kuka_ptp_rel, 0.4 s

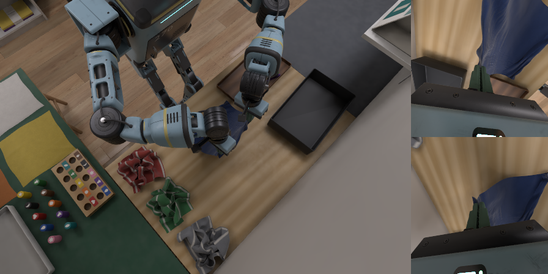R joints 110 38 -83 90 -101 89 -41, 586 -212 159, 17 0 -99, -98 -5 -17, 2. L joints 113 1 -87 68 79 -88 -17, 574 -40 158, 15 0 -99, -98 -11 -15, 2. Torso joints 426. Base. Camera 721 -421 1004, -23 23 -94, 70 71 0

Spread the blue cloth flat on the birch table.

R: PTP_REL {A1 4.22, A2 1.24, A3 2.10, A4 2.60, A5 -1.78, A6 1.85, A7 3.41}
R: GRIP(0.0)
L: PTP_REL {A1 4.64, A2 -0.79, A3 1.83, A4 -1.14, A5 -1.92, A6 -0.54, A7 -6.40}
L: GRIP(0.0)
